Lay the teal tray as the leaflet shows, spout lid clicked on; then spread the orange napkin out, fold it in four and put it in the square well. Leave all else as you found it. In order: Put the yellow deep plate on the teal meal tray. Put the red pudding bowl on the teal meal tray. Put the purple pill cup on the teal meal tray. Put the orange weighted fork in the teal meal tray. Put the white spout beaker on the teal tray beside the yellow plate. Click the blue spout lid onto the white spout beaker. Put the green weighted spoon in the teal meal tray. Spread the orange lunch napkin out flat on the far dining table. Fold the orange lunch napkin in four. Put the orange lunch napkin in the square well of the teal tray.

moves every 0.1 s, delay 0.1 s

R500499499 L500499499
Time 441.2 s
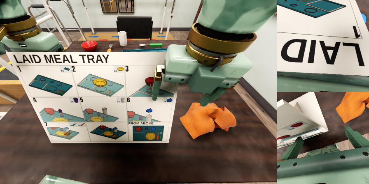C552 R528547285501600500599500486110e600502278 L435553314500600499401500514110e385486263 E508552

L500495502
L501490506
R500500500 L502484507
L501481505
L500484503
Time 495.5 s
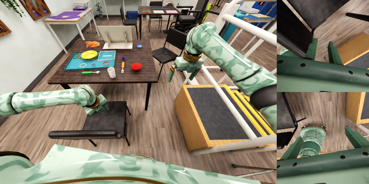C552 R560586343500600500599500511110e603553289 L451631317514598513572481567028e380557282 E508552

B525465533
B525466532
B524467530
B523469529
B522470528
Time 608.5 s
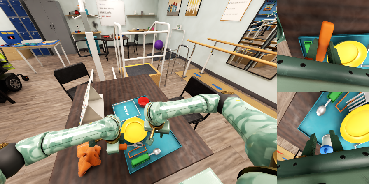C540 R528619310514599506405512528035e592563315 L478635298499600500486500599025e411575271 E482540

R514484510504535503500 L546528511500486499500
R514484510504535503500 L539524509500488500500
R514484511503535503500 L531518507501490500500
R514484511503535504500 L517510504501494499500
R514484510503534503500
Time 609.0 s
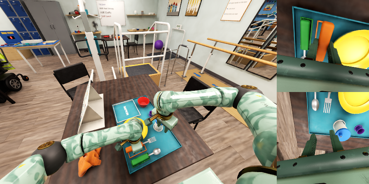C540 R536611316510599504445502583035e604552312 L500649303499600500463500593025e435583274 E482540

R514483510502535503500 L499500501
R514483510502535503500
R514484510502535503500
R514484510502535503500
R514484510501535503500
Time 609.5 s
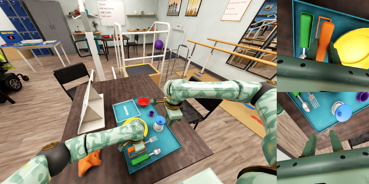C540 R543603321507600503498497600035e611546308 L501649303500600500462500592025e435584274 E482540

R514484510501535502500
R514484510501535502500
R514484510501535502500
R514483510500535502500
R514483510500535502500
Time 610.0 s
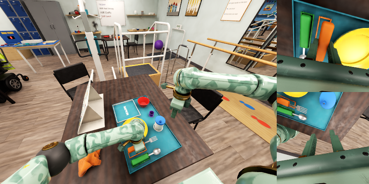C540 R551594327503600501563497577035e618539301 L501649303500600500462500592025e435584274 E482540

R513484510500535502500
R512486509500532502500
R508491505500519501500
R503496502500507500500
hold
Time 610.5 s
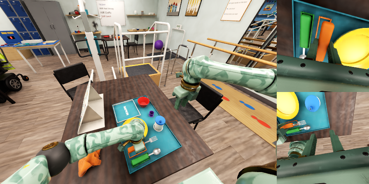C540 R557587331500600500592500538035e621537298 L501649303500600500462500592025e435584274 E482540

hold
hold
hold
R500500499
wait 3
L502508499
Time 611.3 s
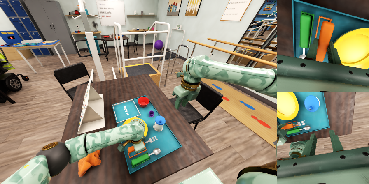C540 R557588331500600500592500538035e621537298 L501649303500600500462500592025e435584274 E482540

L503517498
L504520498
L503518499
L502515499
L501512498
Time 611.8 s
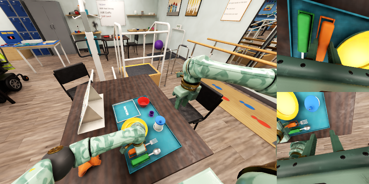C540 R557588331500600500592500538035e621537298 L502658303500600500462500593025e439587272 E482540

L500510499
L500510499500500500510
L500506500
hold
L500503499
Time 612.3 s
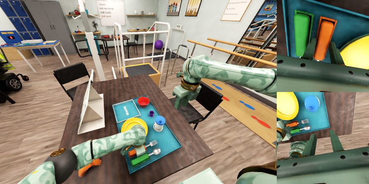C540 R557588331500600500592500538035e621537298 L502662303500600500462500593035e440589271 E482540

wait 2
R500500500 L500490499
L499478499500501500500
L496472500501506500500
L493474499500514500500
L491481499500523500500
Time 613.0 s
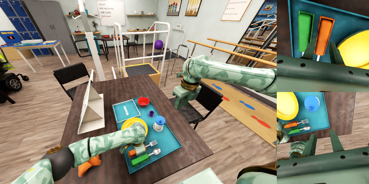C540 R557588331500600500592500538035e621537298 L502654303500600500465500594035e437586272 E482540

L491488499500530499500
L490493499500534499500
L488493499500536499500
L488493498499535499500
L488493498499535499500
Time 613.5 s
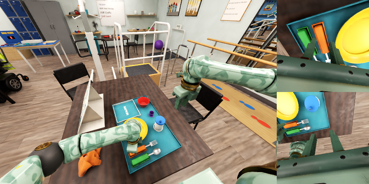C540 R557588331500600500592500538035e621537298 L496648302502600500524500597035e428582274 E482540

L488494499500535500500
L487494499500536500503
L487494498499535500500
L487493498499535499500
L488494498499535499500
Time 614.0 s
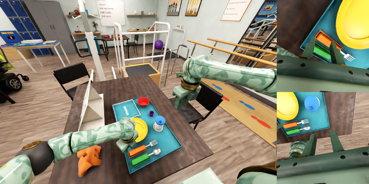C540 R557588331500600500592500538035e621537298 L489644301502600497577500564038e422579274 E482540

L488494498499535500500
L487494498499535500500
L487493499499535500500e492498498
L487493499498535500500e493499498
L487494498498535501500
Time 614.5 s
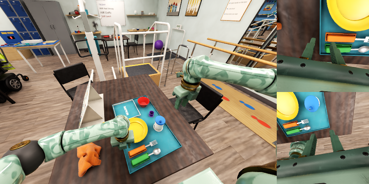C540 R557588331500600500592500538035e621537298 L483641301501600495600500507038e417578273 E482540

L487494498499535501500
L487494499499535500500
L487493499499536500500
L487494498499535501500
L486494498499535501500
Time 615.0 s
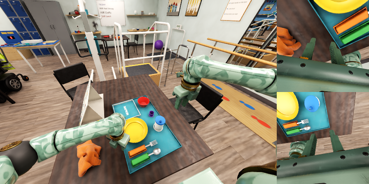C540 R557587331500600500592500538035e621537298 L477638300497600493587500452038e414576272 E482540

L486494499499535501500
L487493500499535501500
L487493499499535502503
L487494499500535501500
L488494499500533501500
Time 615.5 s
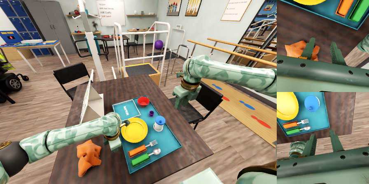C540 R557587331500600500592500538035e621537298 L469635300491600497536500407041e408574271 E482540

L492496499500521501500
L497498500
hold
hold
hold
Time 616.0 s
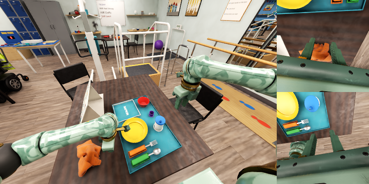C540 R557588331500600500592500538035e621537298 L466634300490599499512500401041e407573270 E482540

B499503498
B497507493
B494512488
B491517484
B489522480
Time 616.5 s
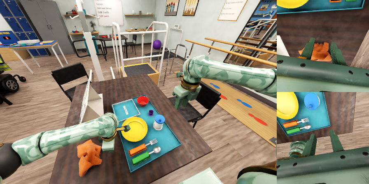C540 R557588331500600500592500538035e621537298 L466634300489599499512500401041e407573270 E482540

B487528474
B486532470
B484536467
B482539464
B480543460
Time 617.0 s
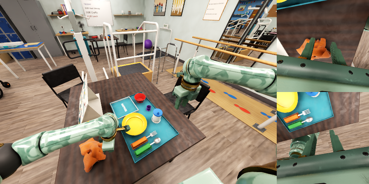C540 R557588331500600500592500538035e621537298 L466634300489599499512500401041e407573269 E482540

B479546457
B478550454
B477552452
B477552451
B476554450
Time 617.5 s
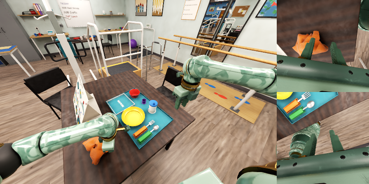C540 R557587331500600500592500538035e621537298 L466634300490599499512500401041e407573270 E482540

B475556449
B475556449
B476554450
B477553451
B477552452
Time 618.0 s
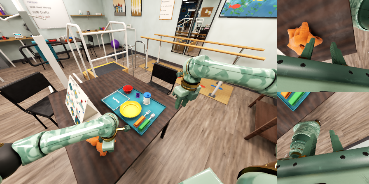C540 R557587331500600500592500538035e621537298 L466634300490599499512500401041e407573270 E482540

B478550453
B479547456
R500500500 B480545459
B481541462
B482538465
